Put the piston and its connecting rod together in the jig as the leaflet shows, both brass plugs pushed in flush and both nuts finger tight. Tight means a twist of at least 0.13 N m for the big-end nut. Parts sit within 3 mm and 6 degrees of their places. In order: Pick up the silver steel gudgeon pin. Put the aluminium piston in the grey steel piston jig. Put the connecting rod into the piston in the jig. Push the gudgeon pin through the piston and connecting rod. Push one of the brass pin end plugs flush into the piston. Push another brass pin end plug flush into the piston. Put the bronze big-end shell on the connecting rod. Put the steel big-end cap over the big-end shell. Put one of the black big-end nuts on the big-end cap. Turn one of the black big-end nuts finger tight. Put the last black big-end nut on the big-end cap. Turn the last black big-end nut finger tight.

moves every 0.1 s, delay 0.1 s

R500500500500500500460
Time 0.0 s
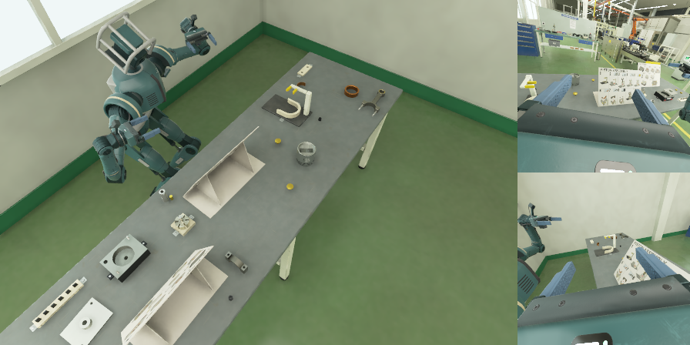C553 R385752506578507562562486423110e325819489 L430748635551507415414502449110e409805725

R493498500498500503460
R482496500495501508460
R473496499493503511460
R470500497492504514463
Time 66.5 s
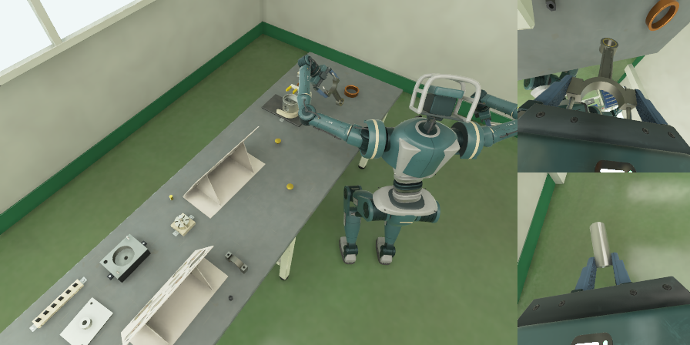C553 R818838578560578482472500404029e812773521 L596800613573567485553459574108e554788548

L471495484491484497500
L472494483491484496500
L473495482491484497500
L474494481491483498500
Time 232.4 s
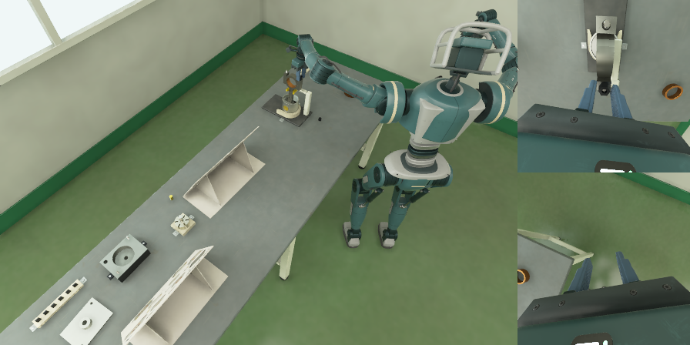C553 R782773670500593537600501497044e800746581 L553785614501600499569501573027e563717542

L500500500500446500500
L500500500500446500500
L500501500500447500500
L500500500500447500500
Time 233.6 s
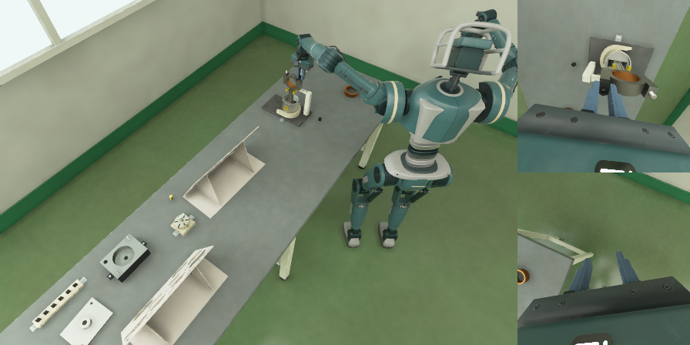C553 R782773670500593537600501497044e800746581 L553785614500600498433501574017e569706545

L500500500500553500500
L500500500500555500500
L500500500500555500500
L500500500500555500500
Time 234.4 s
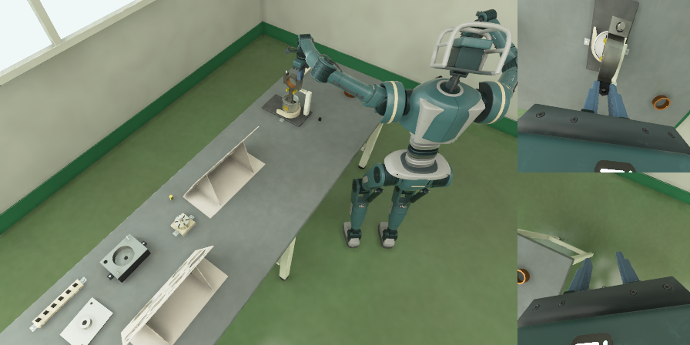C553 R782773670500593537600501497044e800746581 L553785614500600498576502565017e563716542

L500500500500555499500
L500500500500555499500
L500500500501555499500
L501500500501555499500
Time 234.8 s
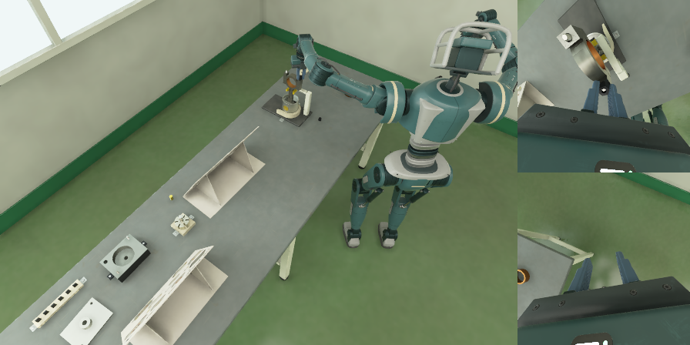C553 R782773670500593537600501497044e800746581 L552785614500600498600500490017e562720541

L501500500500555499500
L501500500500555500500
L501500500500555499500
L501500500500555499500
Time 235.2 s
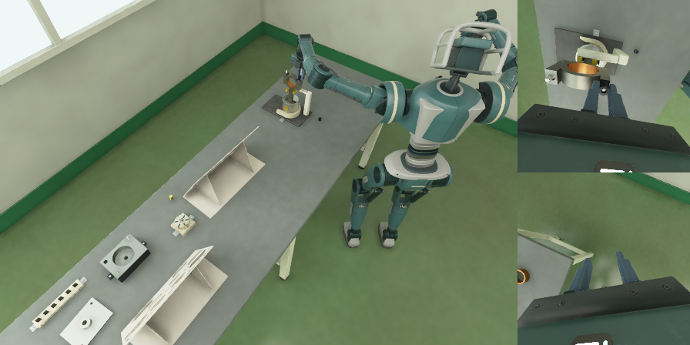C553 R782773670500593537600501497044e800746581 L552785614500600498570499428017e561722541

L500500499500555499500
L501500499500555500500
L501500499500555500500
L501500499499555500500
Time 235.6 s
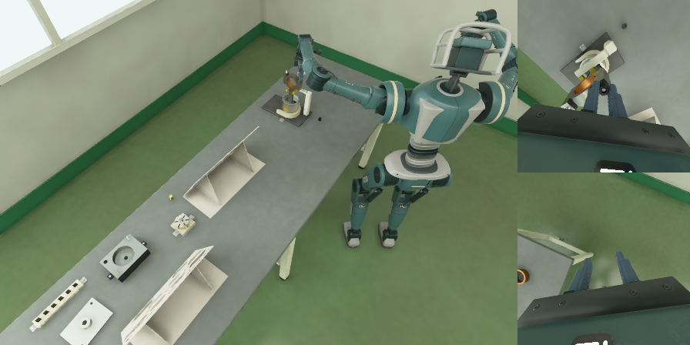C553 R782773670500593537600501497044e800746581 L552785614500600499486499401017e560725540

L501500499499555500500
L501500499500555500500e498507500
L501500499500555500500
L500500499500551500500
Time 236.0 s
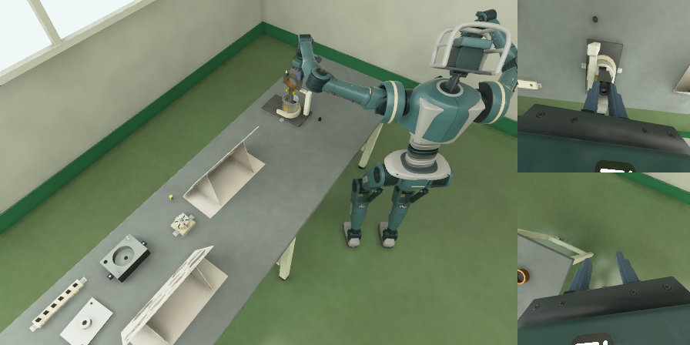C553 R782773670500593537600501497044e800746581 L553785614500600499425499433017e560726541

L500500499499533500500
hold
hold
L501500499500500499500
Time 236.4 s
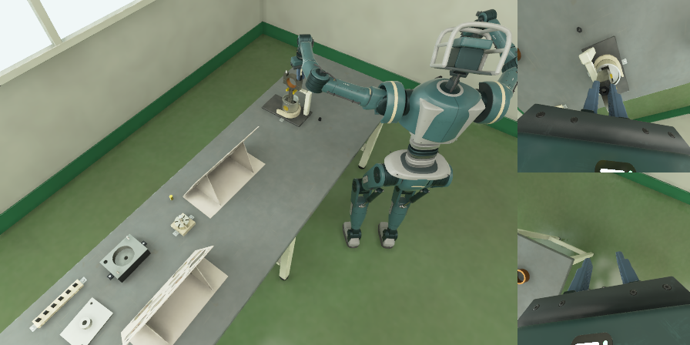C553 R782773670500593537600501497044e800746581 L552785614500600498406499467016e559727541

hold
hold
hold
L500500500500499500510
L500500500500497500500
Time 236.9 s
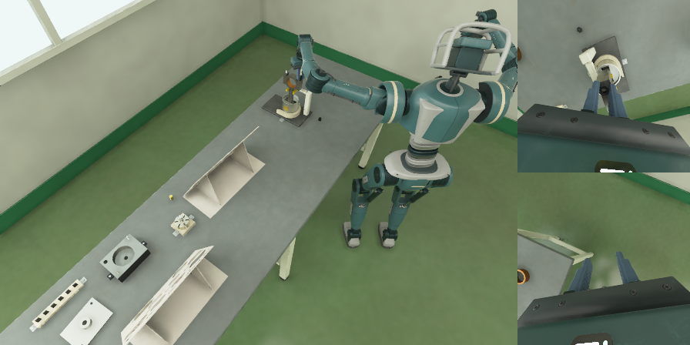C553 R782773670500593537600501497044e800746581 L552785614500600498406500467016e559727541

L500500500500491500500
L500500500500474500500
L500500500500457500500
L500500500500448500500e500499500
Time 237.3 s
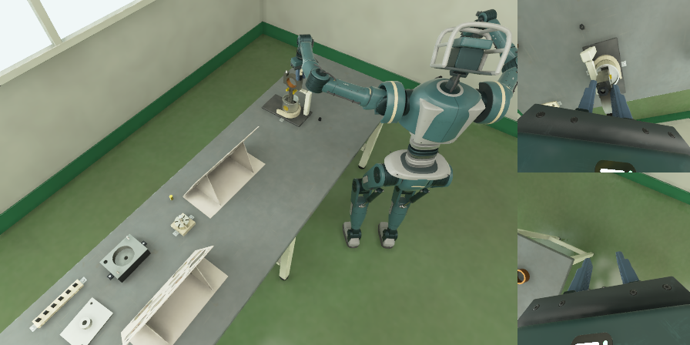C553 R782773670500593537600501497044e800746581 L553785614500600498418499443026e560726541

L500500500500446500500
L500500500500446499500
L500499500500446500500
L500500500500446500500
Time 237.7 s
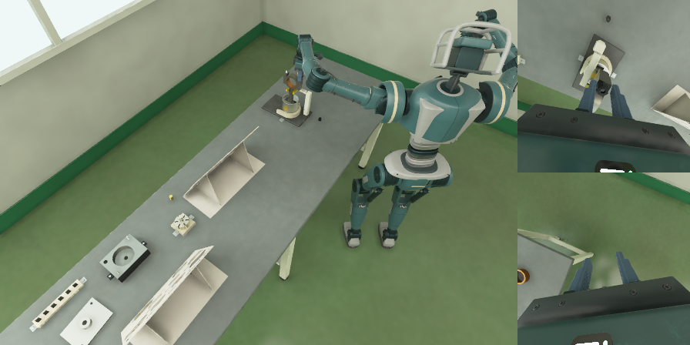C553 R782773670500593537600501497044e800746581 L553785614500600498482498402026e560725541

L500500500500446500500
L500500500500446500500e501498500
L500500500500446500500
L500500500500446500500
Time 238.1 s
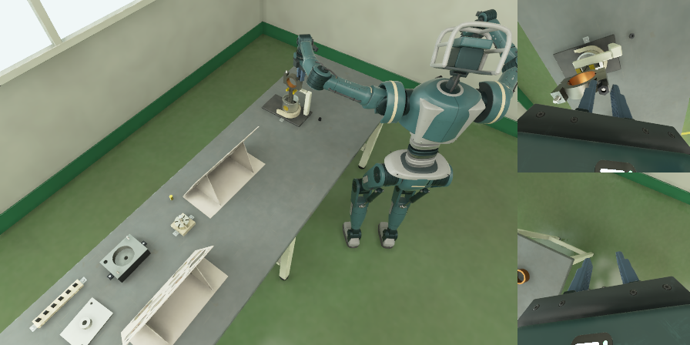C553 R782773670500593537600501497044e800746581 L553785614500600498557498418026e561723541

L500499500500446500500
L500500500500446500500
L500500500500447500500
L500500500500447500500
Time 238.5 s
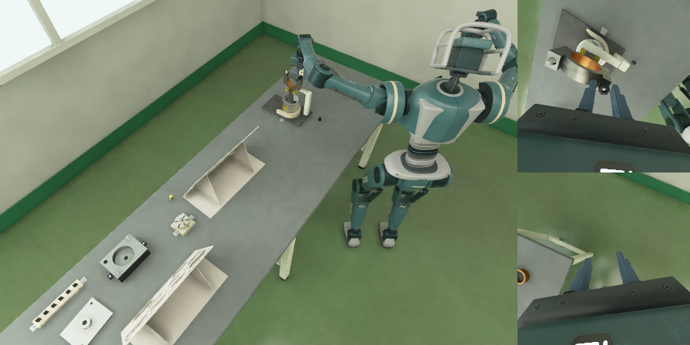C553 R782772670500593537600501497044e800746581 L553785614501600498596499473026e561721541

L500500500500446500500e502494501
L500500500500446500500
L500500500500446500500
L500500501500446500500
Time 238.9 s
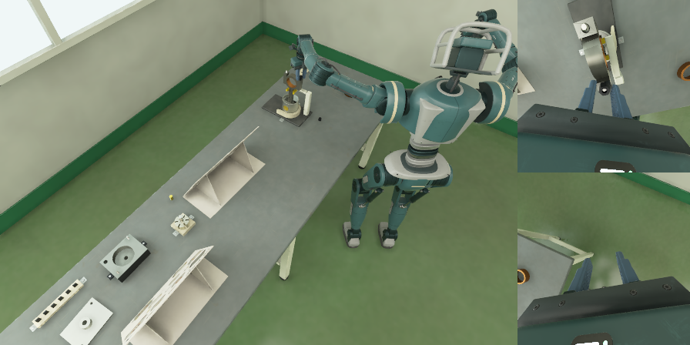C553 R782772670500593537600501497044e800746581 L553785614501600498587500549026e563718541

L500500500500446500500
L500500500499446500500
L500500500500446500500
L500500500500446500500e506490503
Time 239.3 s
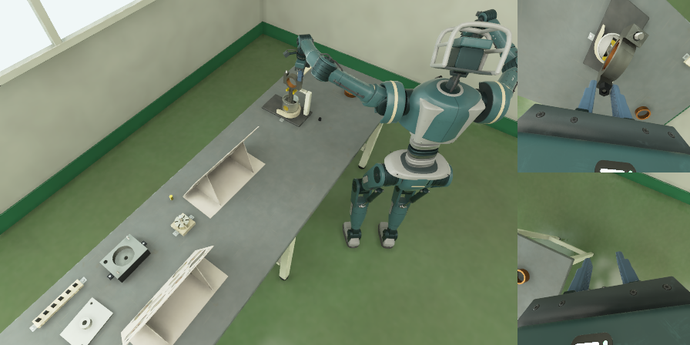C553 R782773670500593537600501497044e800746581 L553785614500600498526502596026e565713543

L500499500500446500500
L500500500500446500500
L500500500500449500485
L500500500500466500500
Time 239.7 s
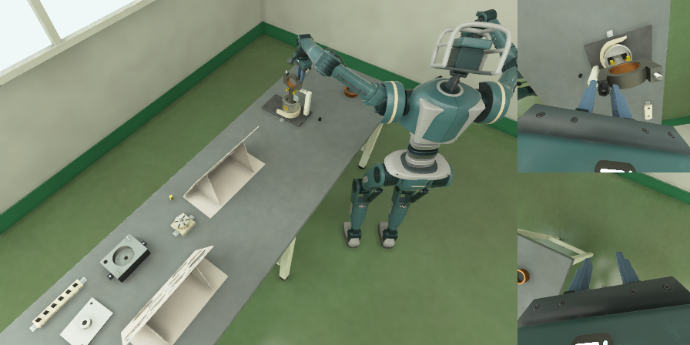C553 R782773670500593537600501497044e800746581 L553785614500600498450501586026e568708545

L500500501500483500500
hold
L500500500500502500500
L500500500500522500500
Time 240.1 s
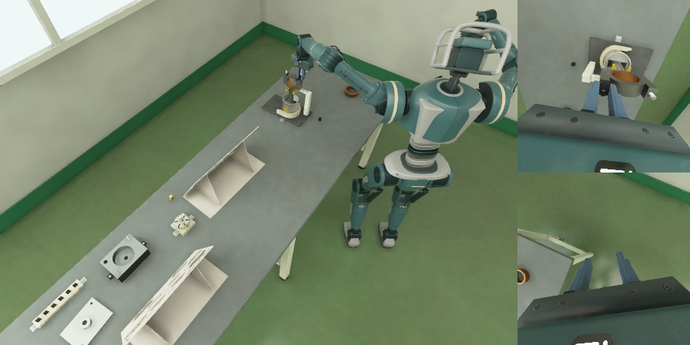C553 R782772670500593537600501497044e800746581 L553785614500600498424501565017e570706546

L500500500500543500500
L500500500500553499500
L500500499500555499500
L500500499500555500500
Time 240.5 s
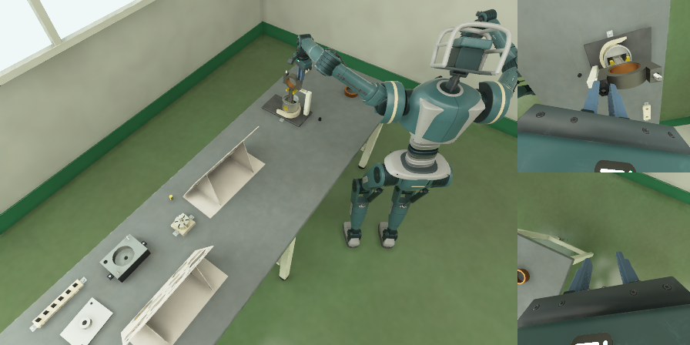C553 R782773670500593537600501497044e800746581 L552785614501600499475502597017e566711544

L501500500500555500500
L501500500500555500500
L501500499500555500500
L500500499500555500500
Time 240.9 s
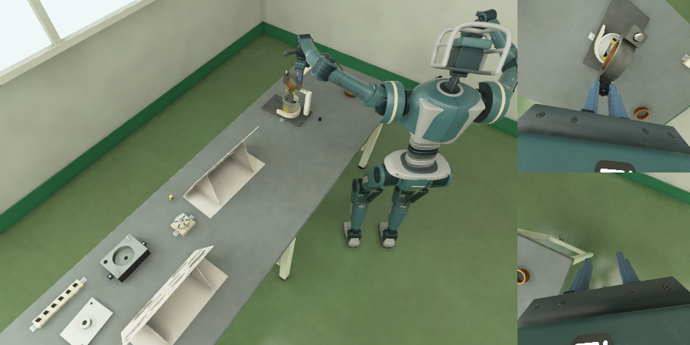C553 R782773670500593537600501497044e800746581 L552785614500600498553501585017e564715542

L501500499500555500500
L501500499500555500500
L501500499500556500500
L501500499500556499500
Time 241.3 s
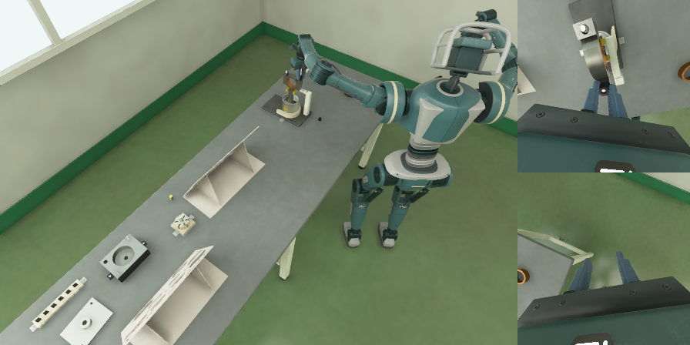C553 R782773670500593537600501497044e800746581 L552785614500600498598501521017e562719541

L501500500500555499500
L501500500500554499500
L500500500500555499500
L500500500500555499500
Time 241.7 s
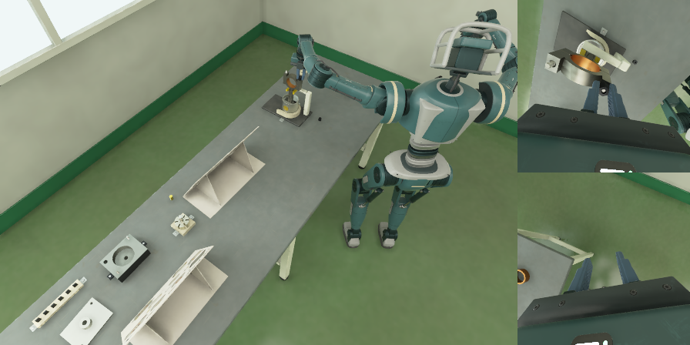C553 R782773670500593537600501497044e800746581 L553785614500600498583499444017e561722541

L500501499500555500500
L500501499500555500500e497509499
L500501500500555500500
L500501500499555500500
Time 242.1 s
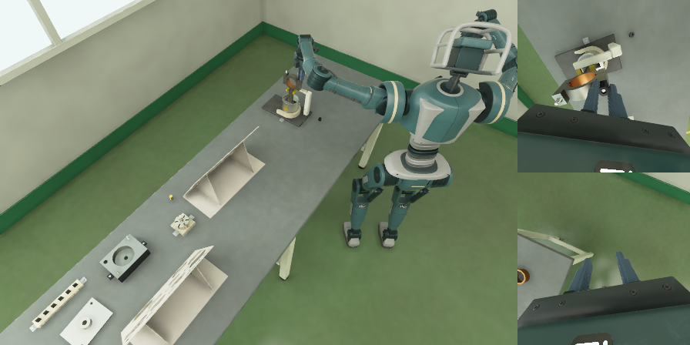C553 R782773670500593537600501497044e800746581 L553785614500600499527499404017e560725540

L500501500499555500500
L500501500500556500500
L500501500500555500500
L500501500500555500500
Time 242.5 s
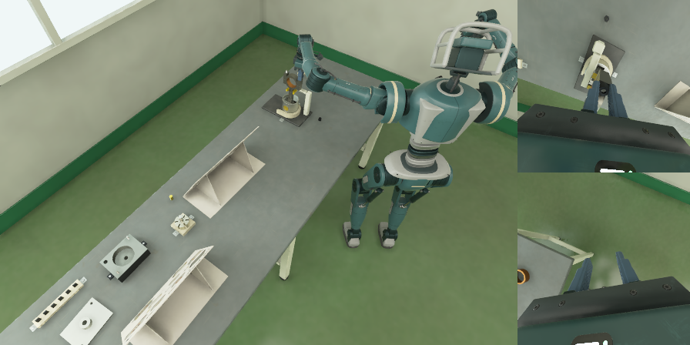C553 R782773670500593537600501497044e800746581 L553785614500600498449498414017e560726541

L500500500500551500500
L500500500500533499500
hold
hold
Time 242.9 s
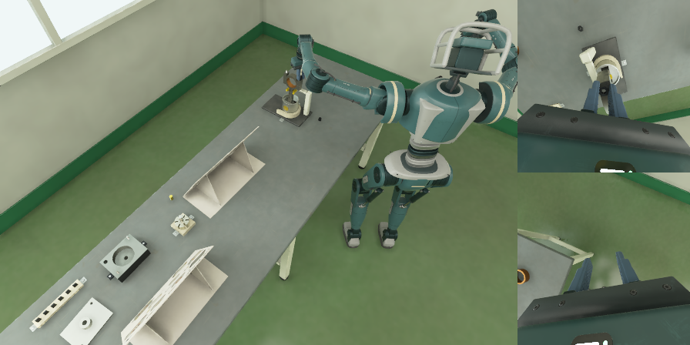C553 R782773670500593537600501497044e800746581 L553785614500600498406499465017e559727541

hold
L500500500500500500490
hold
hold
hold
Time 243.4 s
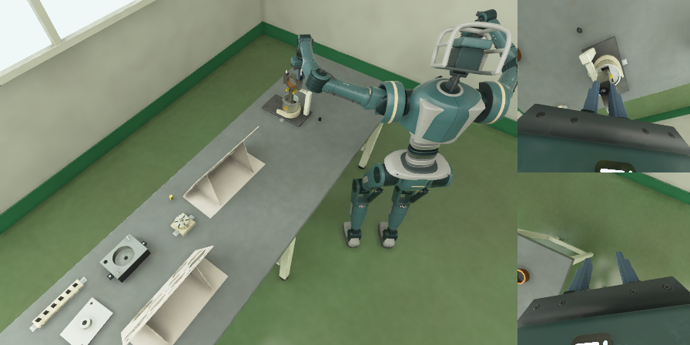C553 R782773670500593537600501497044e800746581 L553785614500600498406499467016e559727541

L500500500500498500510
L500500500500495500500
L500500500500483500500
L500500500500465500500e499503499
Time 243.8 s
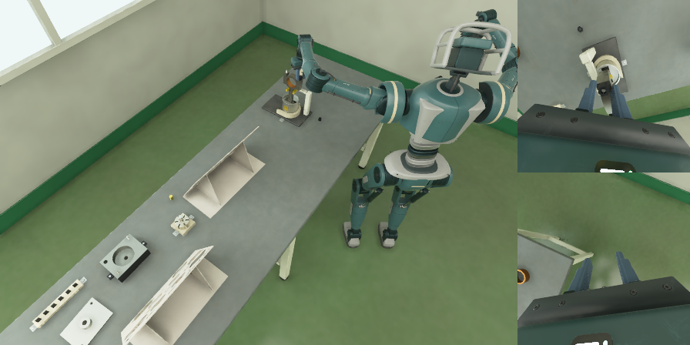C553 R782773670500593537600501497044e800746581 L553785614500600498410499456026e560727541

L500500500500451500500
L500501500500446500500
L500500500500446500500
L500500500500446500500
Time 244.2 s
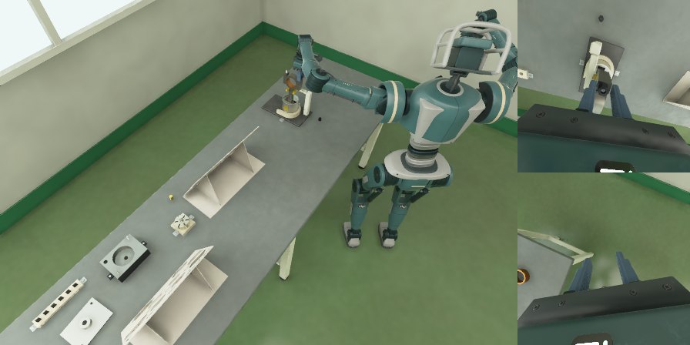C553 R782773670500593537600501497044e800746581 L553785614500600498463498407026e560726541

L500500500500445500500
L500500500500445500500
L500499500500446500500
L500500500500446500500
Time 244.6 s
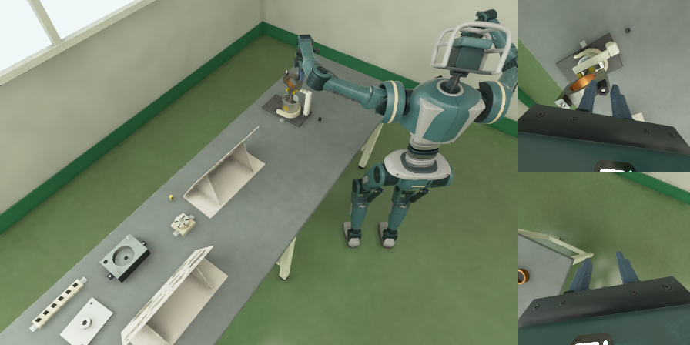C553 R782773670500593537600501497044e800746581 L553785614500600498532498405026e560724541

L500500500500456500483e501498500
L500500500500474500500
L500500500500489500500
hold
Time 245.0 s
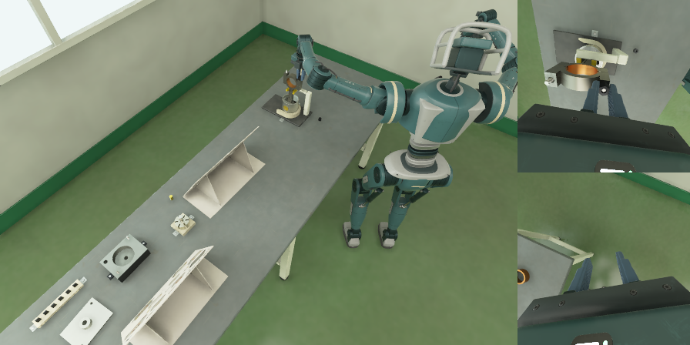C553 R782773670500593537600501497044e800746581 L553785614500600498576499435017e561723541

L500500500500506500500
L500500500500516500500
L500500499500524500500
L500500499500527500500
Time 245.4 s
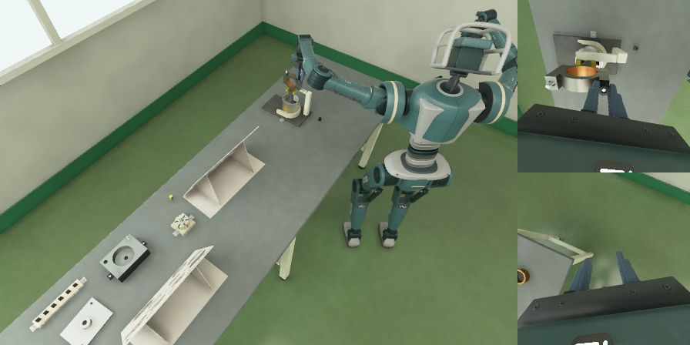C553 R782773670500593537600501497044e800746581 L552785614500600499562499421016e560724541

L501500500500528500500
L501500500500529499500
L501500500499529499500
L500500499499528500500
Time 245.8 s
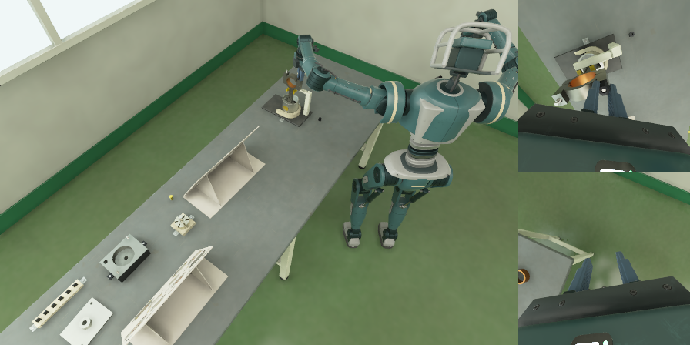C553 R782773670500593537600501497044e800746581 L552785614500600498525498403016e560725541

L501500499500522500500
L501500500500512499500
hold
hold
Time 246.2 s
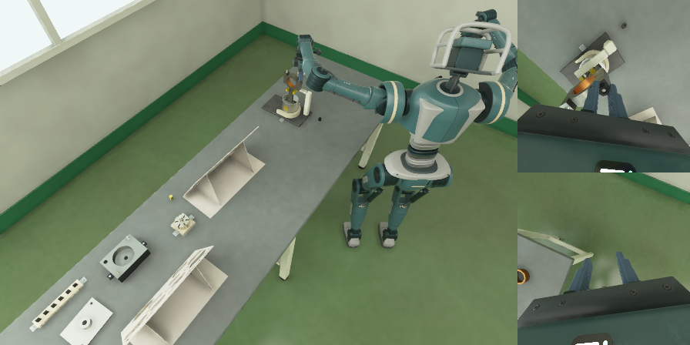C553 R782772670500593537600501497044e800746581 L552785614500600499505499400017e560725541

L501500500500506500500
L501500499500511500500
L500500499500509500500
hold
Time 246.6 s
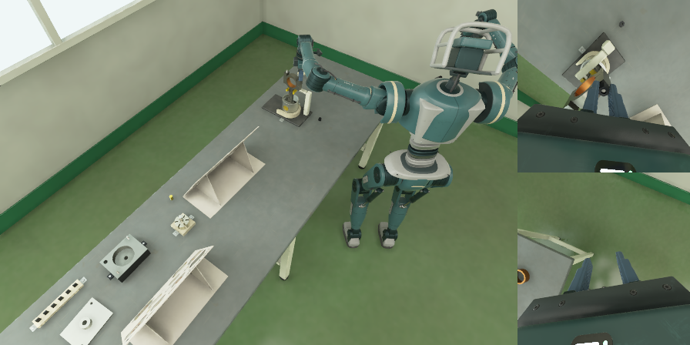C553 R782773670500593537600501497044e800746581 L553785614500600499495499400017e560726540

L500500500
hold
L500500500499501500500
L500500500499506500500
L500500500500511500500
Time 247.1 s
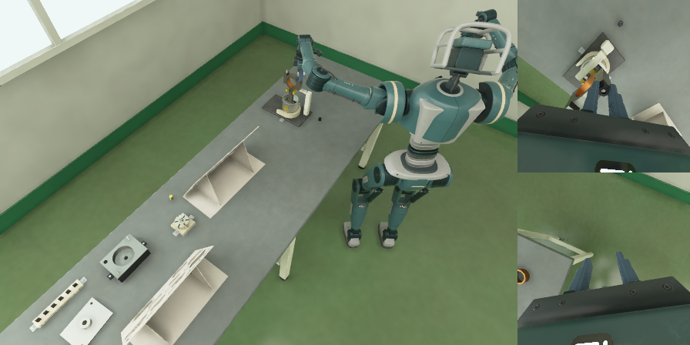C553 R782773670500593537600501497044e800746581 L553785614500600498494498400018e560725541

L500500500500509500500
hold
hold
L500500500500500500522
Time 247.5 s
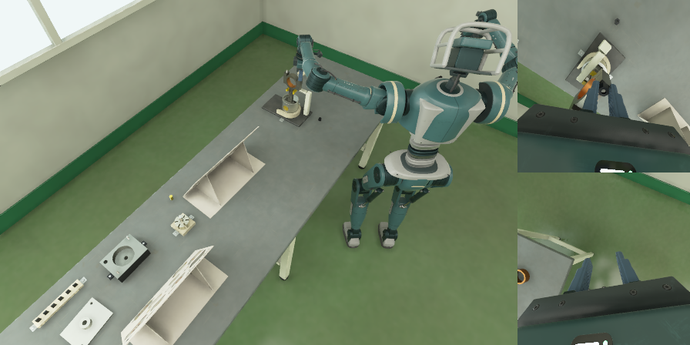C553 R782773670500593537600501497044e800746581 L553785614500600498484499401018e560726541

hold
hold
hold
hold
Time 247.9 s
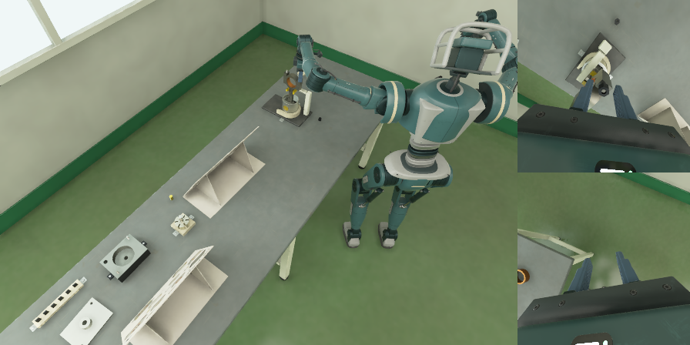C553 R782773670500593537600501497044e800746581 L553785614500600499484499401040e560726541

hold
L500498500
L500487500
L501474498
L502462491500497500500e500495493
